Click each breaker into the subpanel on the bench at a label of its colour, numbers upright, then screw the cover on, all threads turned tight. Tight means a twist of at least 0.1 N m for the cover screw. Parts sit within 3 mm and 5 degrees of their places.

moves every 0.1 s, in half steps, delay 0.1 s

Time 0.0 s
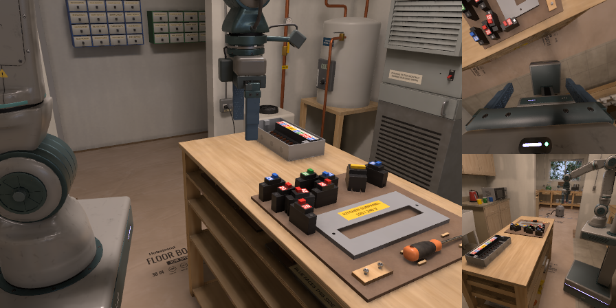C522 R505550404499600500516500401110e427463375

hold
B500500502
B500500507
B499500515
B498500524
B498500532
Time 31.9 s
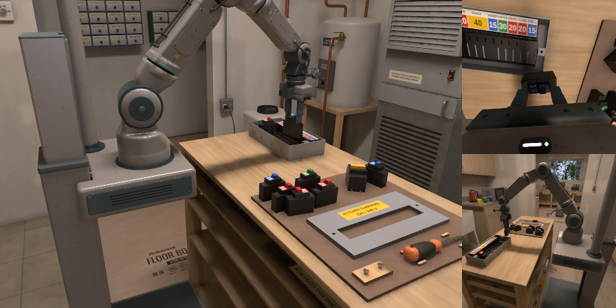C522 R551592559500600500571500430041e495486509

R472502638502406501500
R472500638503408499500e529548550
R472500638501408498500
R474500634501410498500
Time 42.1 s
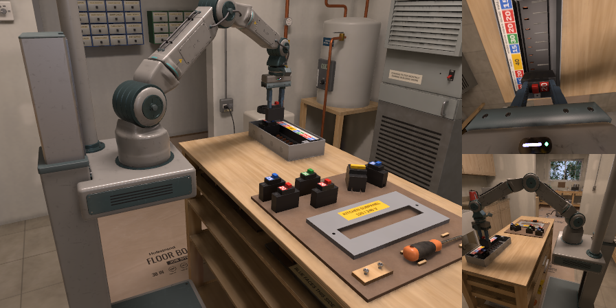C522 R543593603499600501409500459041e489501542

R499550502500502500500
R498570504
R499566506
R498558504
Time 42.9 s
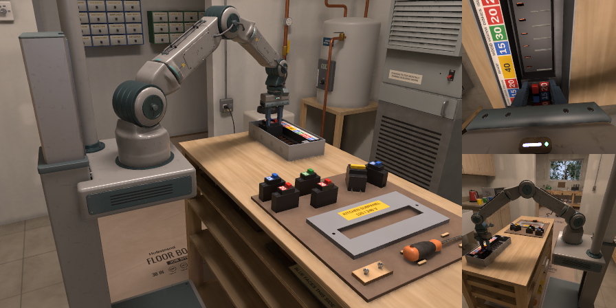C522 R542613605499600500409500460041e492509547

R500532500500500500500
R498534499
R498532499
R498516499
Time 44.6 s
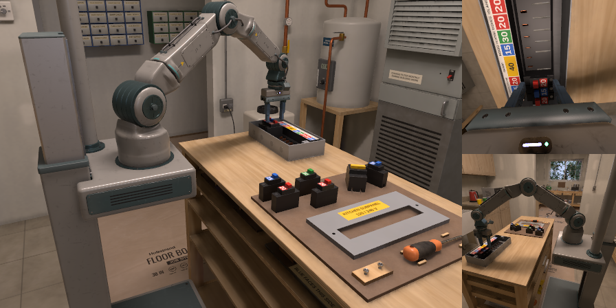C522 R544606602500600500410500457056e491505544

R560496371500468500500
R559502368500466500500
R559502368500466500500
R560502366498466499500
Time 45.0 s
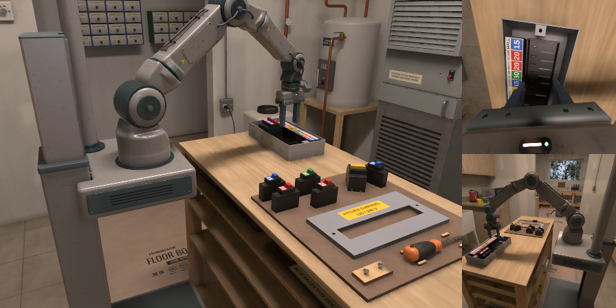C522 R555604577500600501421500439056e498498529

R561502369498468499500
R561502369500468500500
R560504366500466500500
R560502366498466499500
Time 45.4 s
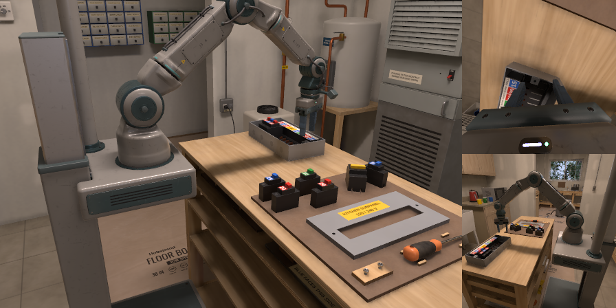C522 R568604551500600501437500422056e504496514

R558502370498466499500e532512422
R558502370500468500500
R559502368500468500500
R560502371498468499500
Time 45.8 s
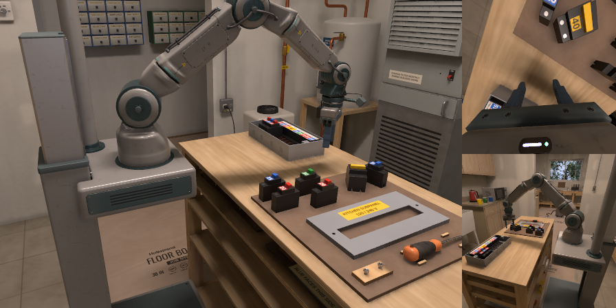C522 R581604524500600501457500410056e511498498

R555502379498468499500
R544502403500474500500
R530500432500482500500
R514500467
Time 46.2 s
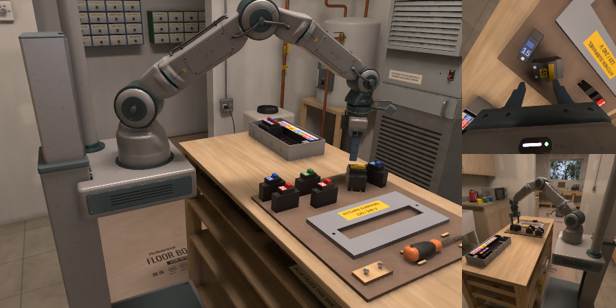C522 R592605500499600501478501403056e516504485

hold
R501500498
hold
hold
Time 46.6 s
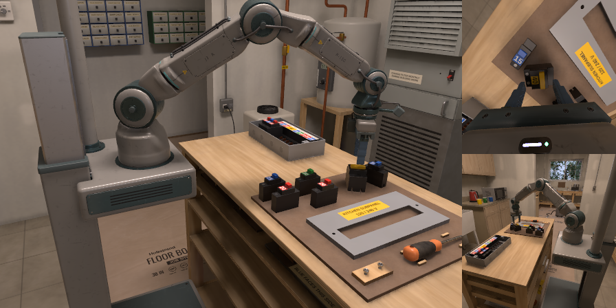C522 R594605496500600501481500402056e517506483

R499524502
R497546501
R499554502
R500540500500500500460
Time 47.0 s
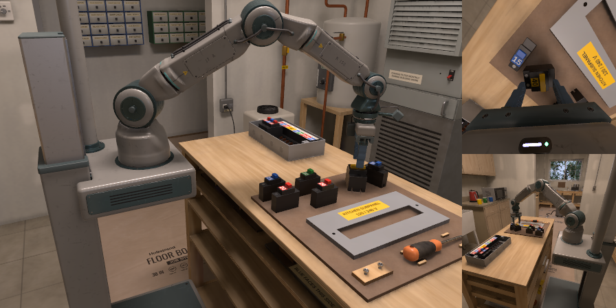C522 R594609496499600500481500402056e518508483

R500522500500500500460
R500508500500500500460
R500506500500500500490
R500502500500500500490
R500480500500500500490
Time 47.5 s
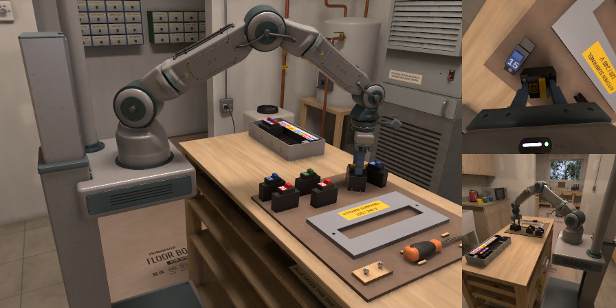C522 R594614496499600500481500402042e520510483

R500452500
R500416500
R497398505500498500500
R485408531500482500500e469456503
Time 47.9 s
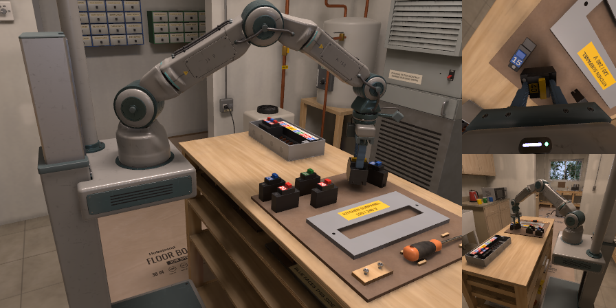C522 R594606496499600500481500402042e517506483

R471432562500462500500
R456464592500442500500
R449486614500428500500
R443500624500422500500
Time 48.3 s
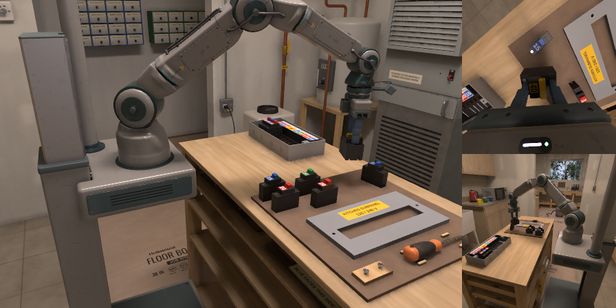C522 R589592507500600500504500400042e511497486

R442502626500422500500
R443500624500424500500
R443500624500424500500
R444502622500424500500e500504534
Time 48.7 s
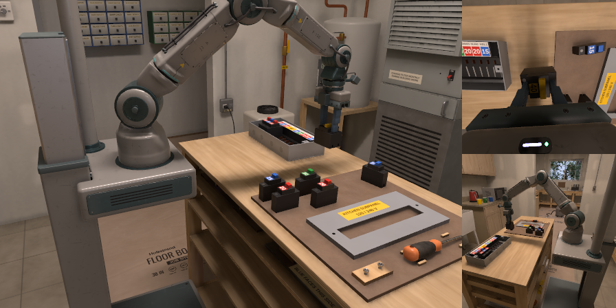C522 R577592532499600500556500417042e508494493

R444502622500422500500
R444502622502422501500
R443500624503424499500
R443500624501424498500
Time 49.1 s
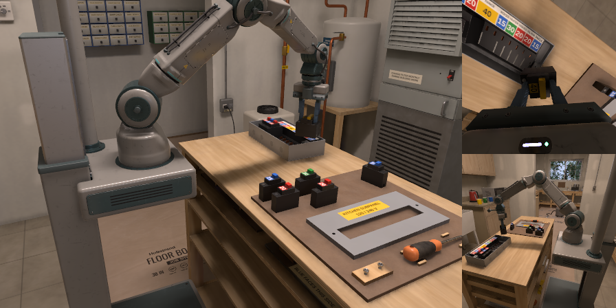C522 R565592557499600500591501459042e508496501

R444500622501424498500
R446500619500426500500
R448500611500430500500
R459500587500444500500
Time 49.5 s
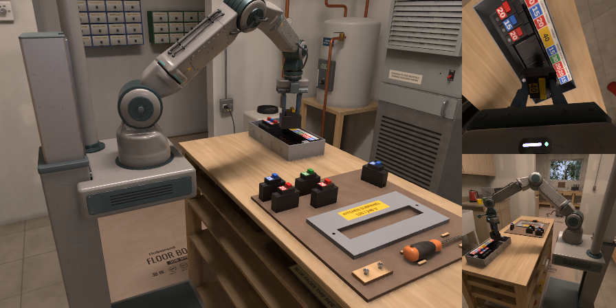C522 R553593581499600500599500512042e508500513

R471498562501462498500
R486498529500482500500
hold
R500500500
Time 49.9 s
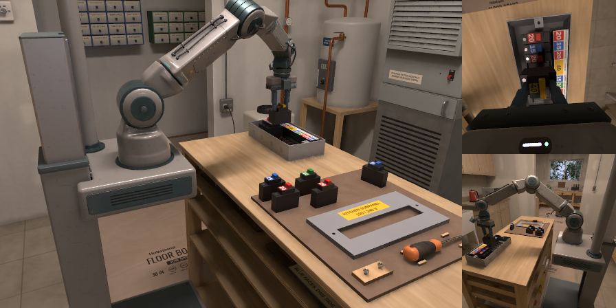C522 R546593595500600500592500540042e508504521

R501498498502500501500
R500498500
hold
R500502500
